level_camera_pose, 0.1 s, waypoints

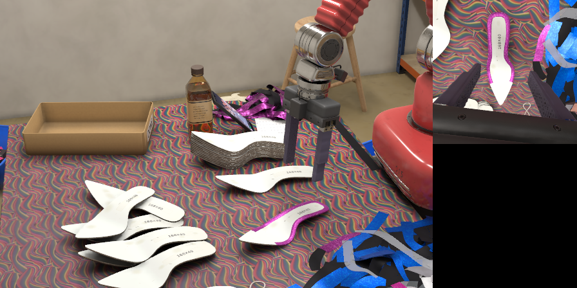R 160 811 1338, -10 99 -9, 55 -2 -83, 86. Camera 966, -2 49 87, 100 3 0
R540703585490599491555498417086

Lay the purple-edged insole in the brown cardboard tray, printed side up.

R543719593488599490560499420086
